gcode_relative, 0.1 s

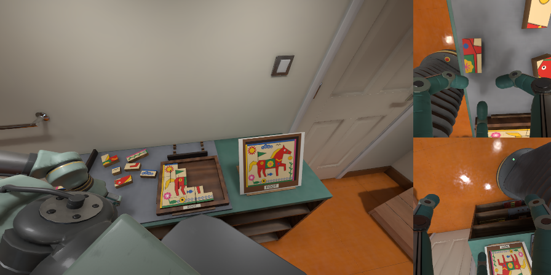R 266 -382 1098, 0 0 -100, 0 100 0, 142, tips 0 -82 147, 71 41 147, -71 41 147. L 101 491 849, 0 0 -100, 40 92 0, 47, tips 0 31 133, 27 -16 132, -27 -16 133. Base. Camera 93 44 1418, 63 39 -67, 52 -85 0

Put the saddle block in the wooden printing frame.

T2 G91 G1 X-1.4 Y0.3 Z-2.1 A0.0 B0.0 C0.0 S47.3
